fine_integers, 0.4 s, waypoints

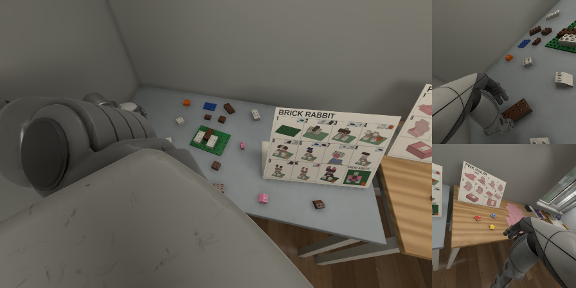R 588 -381 355, 0 0 -100, 100 -2 0, 104, tips 9 -10 133, 25 112 135, 7 113 135, -11 113 131. L 147 769 53, 0 0 -100, -89 -47 0, 41, tips 14 -22 134, 26 -80 135, 7 -79 135, -11 -43 72. Base. Head 55 55. Camera 93 60 767, 33 47 -82, 82 -57 0
58818,-38082,35524,22433,21990,-31,10370,873,-1018,13301,2488,11226,13491,651,11269,13534,-1137,11309,13134,14740,76856,5285,26868,-16225,-57,4104,1394,-2231,13397,2559,-7967,13514,673,-7944,13499,-1084,-4324,7157,0,0,0,9590,9607

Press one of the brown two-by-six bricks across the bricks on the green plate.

58816,-38067,35524,22442,21999,-9,10370,873,-1021,13300,2491,11221,13493,655,11266,13535,-1140,11305,13136,14772,76825,2371,26869,-16222,-55,4108,1373,-2204,13399,2565,-7985,13517,671,-7962,13505,-1084,-4391,7126,7,-8,-1,9582,9606
